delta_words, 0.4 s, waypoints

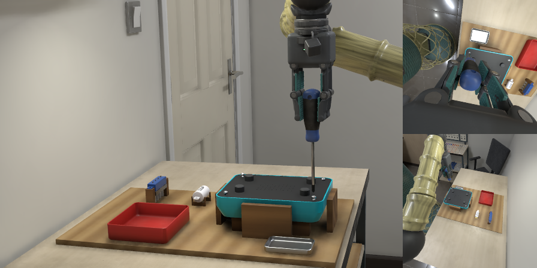R 204 220 1238, 0 100 -1, -91 1 41, 31. Base. Camera 1339, -1 20 98, 100 4 0

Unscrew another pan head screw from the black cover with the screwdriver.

R right 3 up 5 away 11 cw 39 close 8 B501500500
